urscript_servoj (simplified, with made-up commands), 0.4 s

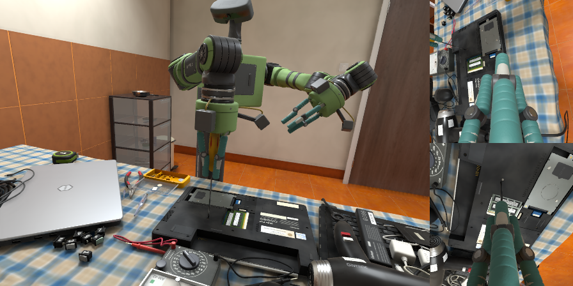R joints 83 28 -54 29 58 -100 77, 618 -377 147, -2 0 -100, -99 -17 2, 13. L joints 81 3 -64 43 -65 86 93, 546 -99 219, -29 -73 -62, -86 49 -17, 24. Torso joints 653. Camera 1033 -600 340, -85 46 -27, 46 89 6
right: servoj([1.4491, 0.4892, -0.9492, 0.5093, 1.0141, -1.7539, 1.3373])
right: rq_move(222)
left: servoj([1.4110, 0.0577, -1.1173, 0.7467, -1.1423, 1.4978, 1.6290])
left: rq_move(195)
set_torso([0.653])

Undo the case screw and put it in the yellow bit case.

right: servoj([1.4674, 0.4984, -0.9999, 0.5114, 1.0595, -1.7545, 2.3962])
right: rq_move(255)
left: servoj([1.4190, 0.0581, -1.1151, 0.7478, -1.1403, 1.5024, 1.6371])
set_torso([0.648])
